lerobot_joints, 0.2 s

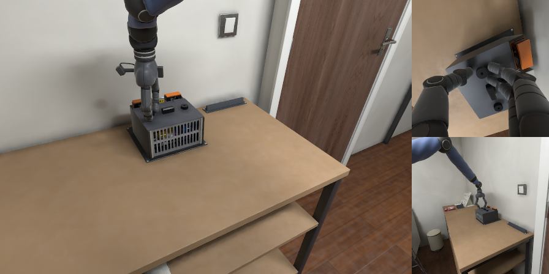R joints 116 -2 -146 73 -40 37 -162, 949 13 945, 5 -2 -100, 88 -47 5, 29, tips 0 -27 176, 15 25 178, -15 25 178. Torso joints 686. Base. Camera 187 274 1388, 70 -44 -56, -51 -86 4
{"j1.pos": 116.3, "j2.pos": -2.2, "j3.pos": -146.5, "j4.pos": 72.6, "j5.pos": -40.2, "j6.pos": 37.1, "j7.pos": -162.2, "grip.pos": 19, "thumb_x.pos": 0.0, "thumb_y.pos": -26.8, "thumb_z.pos": 176.5, "index_x.pos": 15.2, "index_y.pos": 25.3, "index_z.pos": 178.1, "middle_x.pos": -15.2, "middle_y.pos": 25.1, "middle_z.pos": 178.1, "t1.pos": 686.4, "forward.pos": 0.0, "left.pos": 0.0, "turn_left.pos": 0.0}

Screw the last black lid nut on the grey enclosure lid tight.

{"j1.pos": 116.3, "j2.pos": -2.2, "j3.pos": -146.4, "j4.pos": 72.6, "j5.pos": -40.3, "j6.pos": 37.1, "j7.pos": -162.1, "grip.pos": 13, "thumb_x.pos": 0.0, "thumb_y.pos": -21.8, "thumb_z.pos": 176.5, "index_x.pos": 15.2, "index_y.pos": 20.3, "index_z.pos": 178.1, "middle_x.pos": -15.2, "middle_y.pos": 20.1, "middle_z.pos": 178.1, "t1.pos": 686.4, "forward.pos": 0.0, "left.pos": 0.0, "turn_left.pos": 0.0}
